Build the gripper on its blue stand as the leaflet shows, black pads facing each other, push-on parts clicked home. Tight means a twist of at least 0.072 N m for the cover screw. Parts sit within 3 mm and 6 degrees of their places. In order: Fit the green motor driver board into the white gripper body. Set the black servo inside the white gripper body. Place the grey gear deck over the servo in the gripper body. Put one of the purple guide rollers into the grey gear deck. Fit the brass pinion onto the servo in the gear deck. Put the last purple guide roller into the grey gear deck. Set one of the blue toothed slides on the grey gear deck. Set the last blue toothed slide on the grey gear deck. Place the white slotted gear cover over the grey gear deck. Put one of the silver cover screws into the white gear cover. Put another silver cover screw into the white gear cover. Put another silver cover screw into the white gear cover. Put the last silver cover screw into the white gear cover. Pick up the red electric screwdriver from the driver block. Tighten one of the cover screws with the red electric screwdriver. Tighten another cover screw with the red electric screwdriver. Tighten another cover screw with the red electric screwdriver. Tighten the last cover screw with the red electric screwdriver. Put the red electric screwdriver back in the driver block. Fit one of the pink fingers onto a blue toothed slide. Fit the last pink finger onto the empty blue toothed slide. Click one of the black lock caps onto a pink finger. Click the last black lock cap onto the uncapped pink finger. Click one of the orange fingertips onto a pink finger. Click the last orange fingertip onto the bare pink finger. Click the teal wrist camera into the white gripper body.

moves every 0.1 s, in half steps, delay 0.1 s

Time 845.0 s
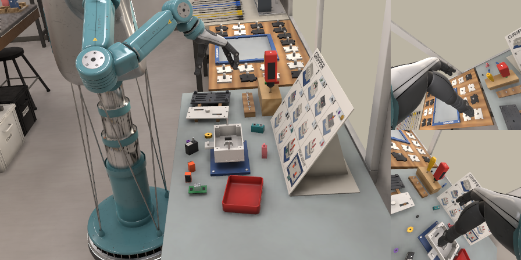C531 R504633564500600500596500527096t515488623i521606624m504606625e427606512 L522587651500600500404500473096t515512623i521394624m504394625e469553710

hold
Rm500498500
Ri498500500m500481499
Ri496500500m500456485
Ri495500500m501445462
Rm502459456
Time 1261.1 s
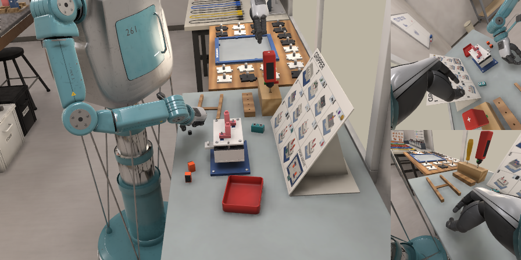C531 R478692580471585544585502552016t515525625i515568626m507544574e407643518 L541625601500600500494500600009t515470624i515436625m506457574e522573693

R498494507478478482500
R497494505480478481500
R497494505480476481500
R495494506481476481500
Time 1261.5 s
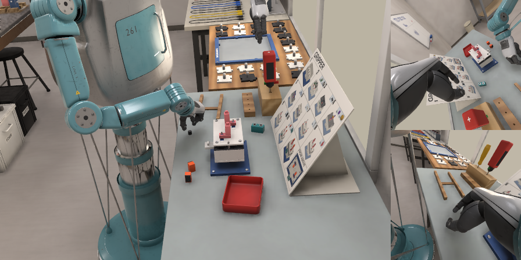C531 R478691581477594525575501566016t515525625i515568626m507544574e410642517 L541625601500600500494500600009t515470624i515436625m506457574e522573693

R495494506481476481500
R495496506483478480500
R495496506485480479500
R495498504486480481500
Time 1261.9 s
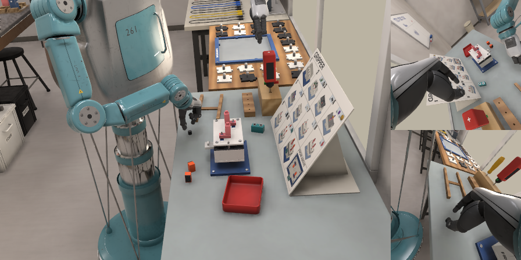C531 R478690581488599509563500578016t515525625i515568626m507544574e411642516 L541625601500600500494500600009t515470624i515436625m506457574e522573693

R497498503488482483500
R499502502491486486500
R499512502495492491500
R498520501
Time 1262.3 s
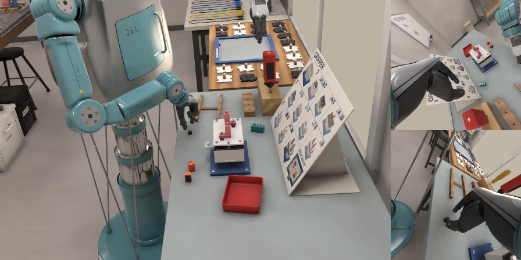C531 R478690581499600500553500585016t515525625i515568626m507544574e411641515 L541625601500600500494500600009t515470624i515436625m506457574e522573693

R498516501
hold
hold
hold
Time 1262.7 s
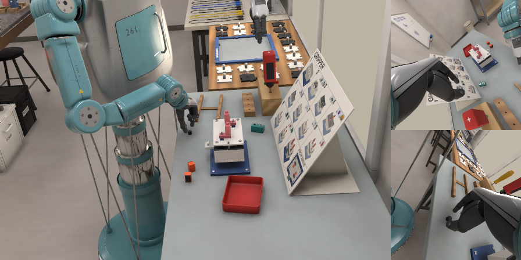C531 R477693581500600500553500585016t515525625i515568626m507544574e411641516 L541625601500600500494500600009t515470624i515436625m506457574e522573693

R501514498
R501524496
R499522498
R500516500
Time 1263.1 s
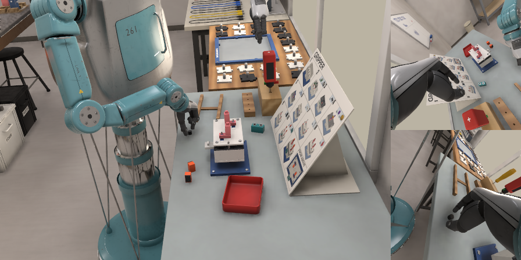C531 R477697581500600500553500585016t515525625i515568626m507544574e410642516 L541625601500600500494500600009t515470624i515436625m506457574e522573693

hold
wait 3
R499500498t501504500i500497500
Rt500506500i500495500
Rt500506500i500494500
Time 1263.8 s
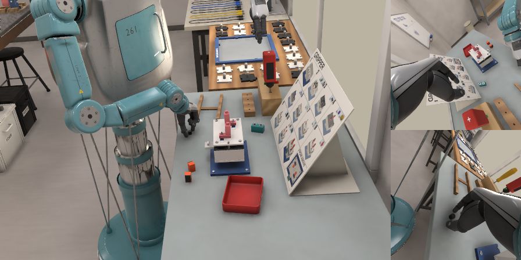C531 R478697581500600500553500585013t515527625i515567626m507544574e410642516 L541625601500600500494500600009t515470624i515436625m506457574e522573693

R500500500t500505500i500494500
Rt500505500i500494500
Rt500505500i501494500
Rt500505500i501494500
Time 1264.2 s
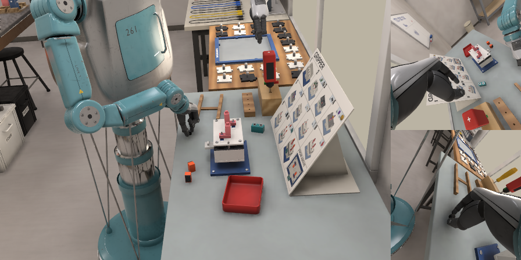C531 R478697581500600500553500585003t515533625i515560626m507544574e410642516 L541625601500600500494500600009t515470624i515436625m506457574e522573693

Rt500503499i501496499m499500499
Rt500504498i500496498m500500497
hold
Rm500500497
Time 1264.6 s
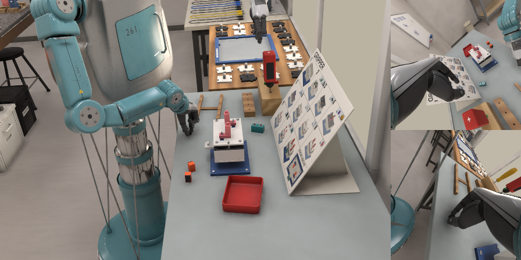C531 R478697581500600500553500585002t515534625i516559626m506544573e410642516 L541625601500600500494500600009t515470624i515436625m506457574e522573693

Rm500500498
hold
R500496500
R500480500
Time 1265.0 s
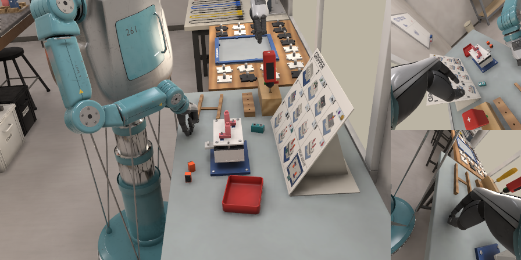C531 R477697581500600500553500585002t515534624i516559626m507544570e410642516 L541625601500600500494500600009t515470624i515436625m506457574e522573693

R499462498
R498458486500496500500
R496462468500494500500
R498464440501490502500
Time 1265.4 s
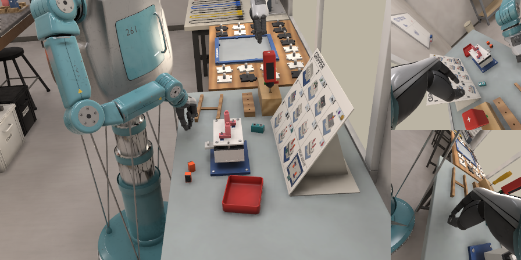C531 R477690579500600500552500586002t515534624i516559626m507544570e411641514 L541625601500600500494500600009t515470624i515436625m506457574e522573694

R501462420501488502500
R508458410501486502500
R516456403500486500500
R529454403500486500500
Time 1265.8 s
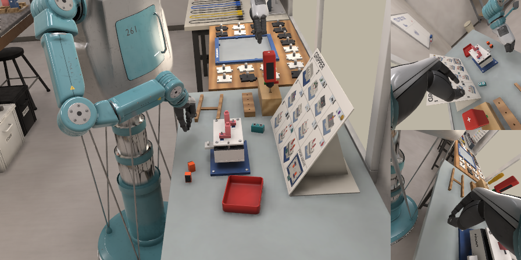C531 R478680559500600500543500591002t515534624i516559626m507544570e410631498 L541625601500600500494500600009t515470624i515436625m506457574e522573694

R539454409501486502500
R551452415501488502500
R560452423500490500500
R564456436500492500500
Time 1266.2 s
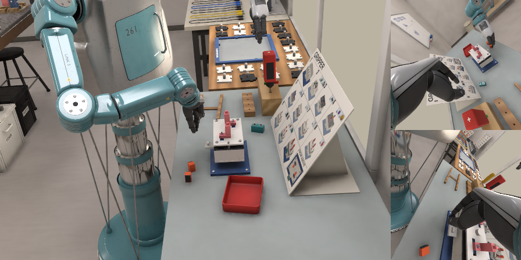C531 R488670540500600500534500594002t515534624i516559626m507544570e417622491 L541625601500600500494500600009t515470624i515436625m506457574e522573694

R566462448500492500500
R562472462
R553482475498496499500
R536502487
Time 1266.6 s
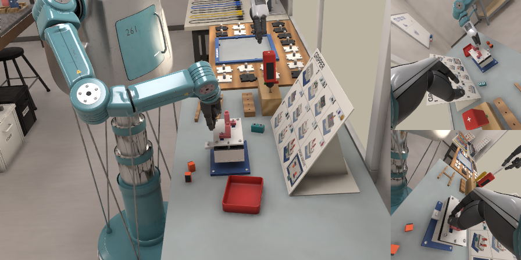C531 R501663531500600500530500595002t515534624i516559626m507544570e428617492 L541625601500600500494500600009t515470624i515436625m506457574e522573693

R519516494t501503499m500500499
R508514498500500500500
hold
hold
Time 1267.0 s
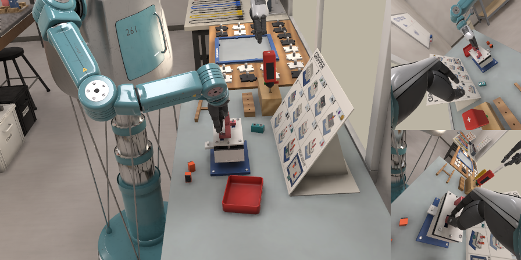C531 R503666531500600500529500596002t515534624i516559625m507544570e430618493 L541625601500600500494500600009t515470624i515436625m506457574e522573693

hold
R503502497
R509504495499500502500
R508502498
hold
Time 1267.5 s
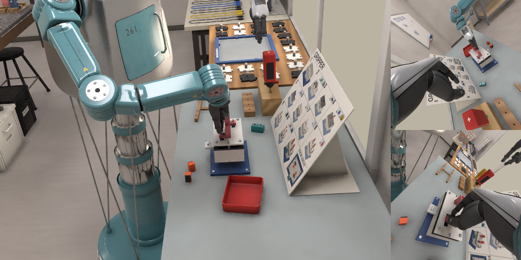C531 R504666530499600500529501596002t516534624i516559625m507544570e432617494 L541625601500600500494500600009t515470624i515436625m506457574e522573693

hold
R501500502
hold
hold
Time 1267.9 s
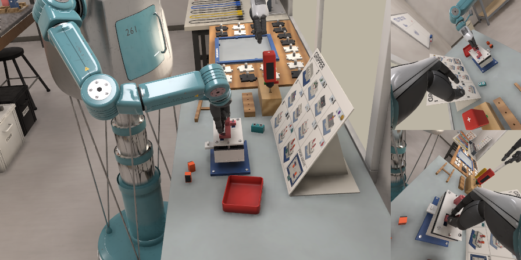C531 R504666530499600500529501596002t516534624i516559625m507544570e432617494 L541625601500600500494500600009t515470624i515436625m506457574e522573693

hold
R500502500501500498500
hold
R500504500
R500506500
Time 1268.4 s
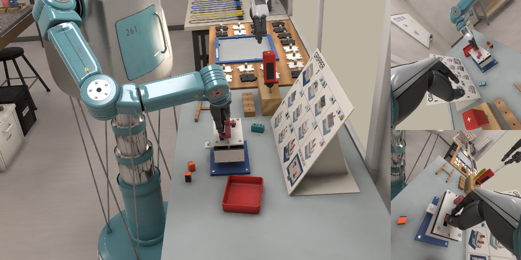C531 R504666530500600500529500596002t516534624i516559625m507544570e431618494 L541625601500600500494500600009t515470624i515436625m506457574e522573693

R500506500
R500504500
hold
hold
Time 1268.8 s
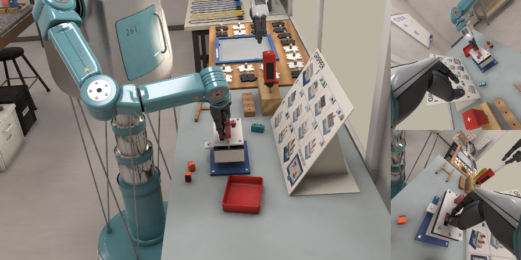C531 R505667530500600500529500596002t516534624i516559625m507544570e431618494 L541625601500600500494500600009t515470624i515436625m506457574e522573693

hold
R500504500
R500506500t500503499i500498499
R500506500t500501500i500499500
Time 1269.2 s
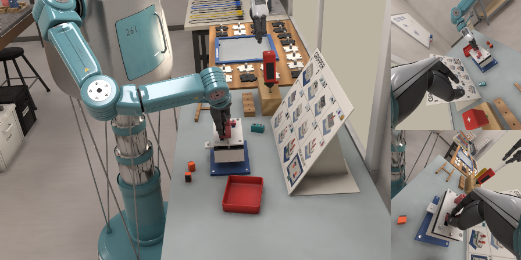C531 R505668530500600500529500596003t516534624i516559625m507544570e431618494 L541625601500600500494500600009t515470624i515436625m506457574e522573693

Rt500499500i500501500
Rt500498500i500501500
Rt500498500i500502500
Rt500497500i499503500
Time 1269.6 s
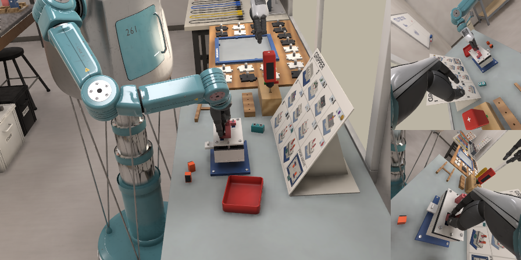C531 R505668530500600500529500596005t515532624i516560625m507544570e431618495 L541625601500600500494500600009t515470624i515436625m506457574e522573693

Ri499504500
Rm500500502
Ri500502500m500499503
Rm500499503
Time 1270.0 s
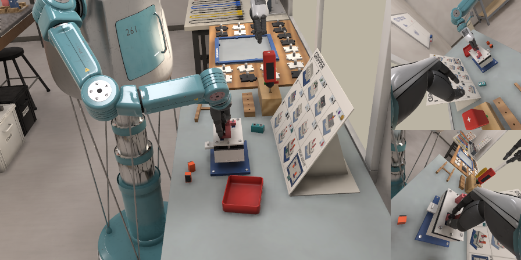C531 R505668530500600500529500596009t515530624i515564625m507544571e431618495 L541625601500600500494500600009t515470624i515436625m506457574e522573693

R500498500m500500502
R500494500m500500502
R500488500
R500486500
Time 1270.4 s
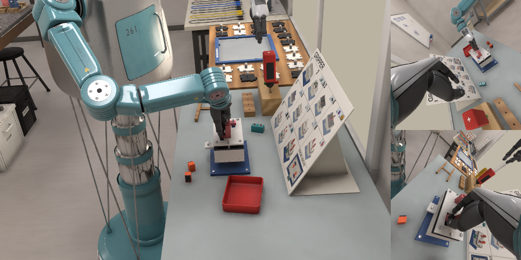C531 R504667530500600500529500596009t515530624i515564626m507543574e431618494 L541625601500600500494500600009t515470624i515436625m506457574e522573693

R500486500
hold
hold
hold
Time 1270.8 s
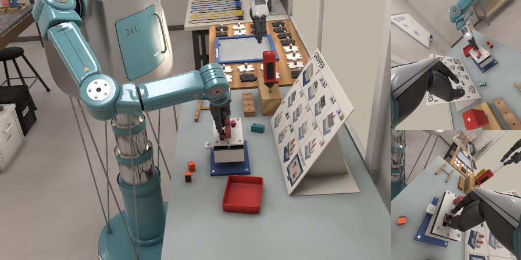C531 R504665530500600500529500596009t515530624i515564626m507543574e431617494 L541625601500600500494500600009t515470624i515436625m506457574e522573693

R498500501
Rt500502500i500497500
R498500501t500505500i500495500
Ri501494500
Rt500504500i501494500
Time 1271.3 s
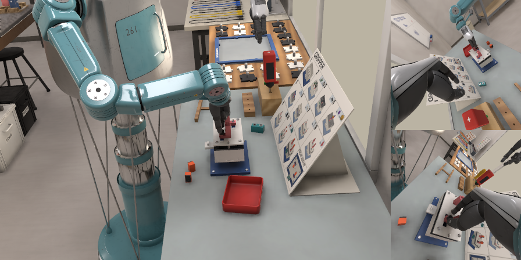C531 R504665530500600500529500596003t515533624i516560626m507543574e431617494 L541625601500600500494500600009t515470624i515436625m506457574e522573693

Rt500504500i501494500
Rt500504500i501494500
Rt500504500i501494499
Rt499504500
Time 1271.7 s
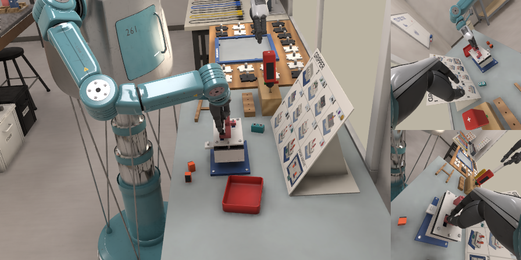C531 R504665530500600500529500596000t516537624i517554626m507543574e431617494 L541625601500600500494500600009t515470624i515436625m506457574e522573693

Rt500504500i500498500
R500502500t500505500
R500506500t501510497i501490497m500500499
R500510500t503524489i505475488m500500497
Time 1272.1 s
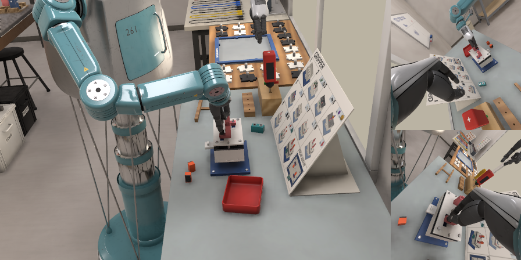C531 R504666530500600500529500596000t515541625i517552626m507543574e431618494 L541625601500600500494500600009t515470624i515436625m506457574e522573693

R500514500t505536480i508463478
R500518500t506539477i509461474m500500497
R498524499m500500497
R498524499m500500497
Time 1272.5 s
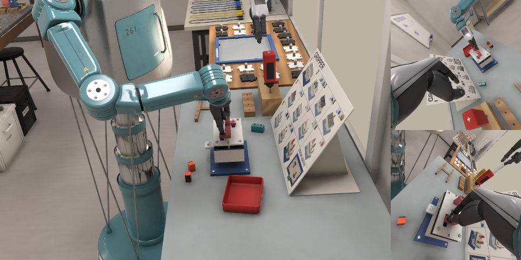C531 R504666531501600500529499596000t515542624i517550625m507543570e431618494 L541625601500600500494500600009t515470624i515436625m506457574e522572693

Rm500500497
Rm500500497
Rm500500497
Rt506536480i508464478m500500497
R499514498t504529485i506471483m500500497
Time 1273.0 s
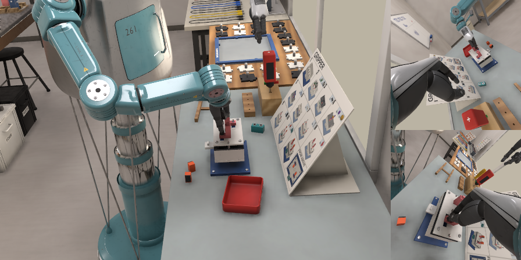C531 R504666531501600500529499596000t515542624i517550625m507543566e431618494 L541625601500600500494500600009t515470624i515436625m506457574e522573693

R499506498t503522490i504477489
R499500498t502516494i503484493m500501498
R499496498t502514495i502486494
R499496498t502507497i501492497m500500502
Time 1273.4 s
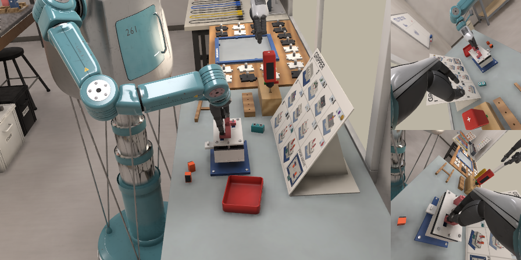C531 R504666530500600500529500596000t514542624i517550625m507544563e431618494 L541625601500600500494500600009t515470624i515436625m506457574e522573694

Rt501495499i499506500m500499507
R500498500t501487500i499515500m500500508
Rt501487500i499515500m499501507
Rt500490501i499511500m500500502
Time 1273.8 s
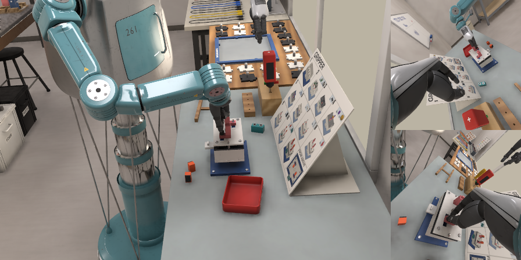C531 R504665530500600500529500596002t515534624i516559625m507544570e431618494 L541625601500600500494500600009t515470624i515436625m506457574e522573694

Rm500500502
Rm500500502
R500502500
R500508500m500500502
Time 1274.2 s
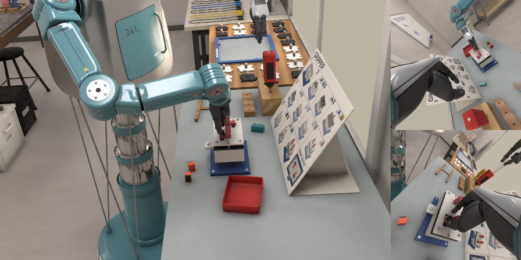C531 R504665530500600500529500596013t515527625i515566625m506544573e431618494 L541625601500600500494500600009t515470624i515436625m506457574e522573694

R502516501
R502516501
R500512500
R500508500
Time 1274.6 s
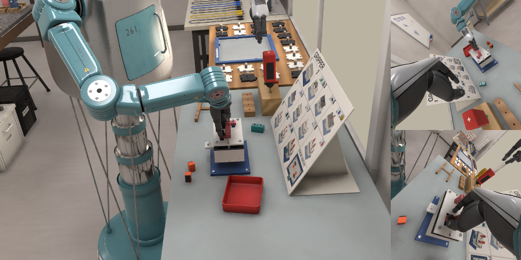C531 R505668530500600500529500596013t515527625i515566625m507544574e431618495 L541625601500600500494500600009t515470624i515436625m506457574e522573694

hold
hold
Rt500504500i500498500
Rt500506500i500496500
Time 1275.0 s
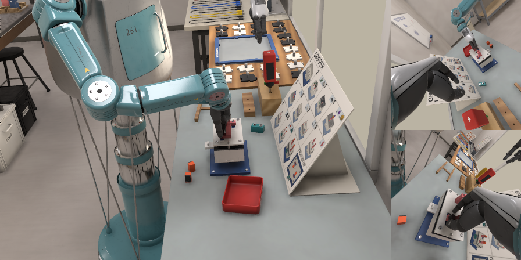C531 R505669530500600500529500596013t515527625i515566625m507544574e431619495 L541625601500600500494500600009t515470624i515436625m506457574e522573693

Rt500506500i500496500
Rt500505500i500496500
Rt500505500i500496500
Rt500500499i500496500
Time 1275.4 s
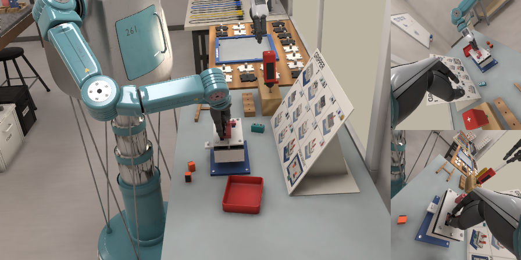C531 R504669530500600500529500596004t515533625i515561625m507544574e431619495 L541625601500600500494500600009t515470624i515436625m506457574e522573693

Ri500495500
Ri501495500
Rt500503499i500499499
Rt500506499i500498499m500500498
Rm500500497
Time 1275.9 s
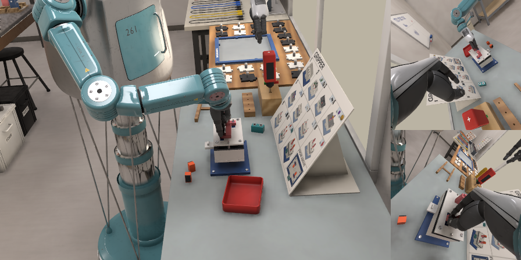C531 R505669530500600500529500596004t515532624i516558625m507544574e431619495 L541625601500600500494500600009t515470624i515436625m506457574e522573694

Rm500500497
Ri501497499m500500497
Ri501496499m500500497
hold
